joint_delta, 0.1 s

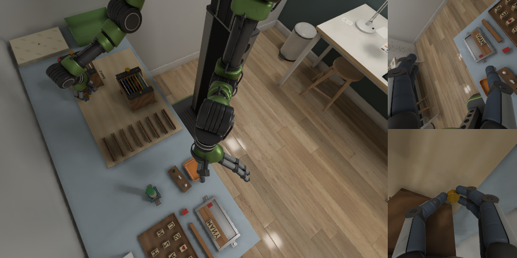R joints -10 31 46 -21 -108 -21, 596 -178 54, 13 -8 -99, 83 55 6, 16, tips 0 -18 145, 12 15 146, -12 16 147. L joints 38 0 133 0 -110 91, 336 535 319, -18 68 -71, 67 -45 -59, 126, tips 0 75 145, 12 -74 147, -12 -74 147. Torso joints 751. Base. Camera 521 545 917, -30 -30 -91, -83 55 9

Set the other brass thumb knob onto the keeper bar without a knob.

R502441629504500448485t500507497i500493497m500492497 B500500500
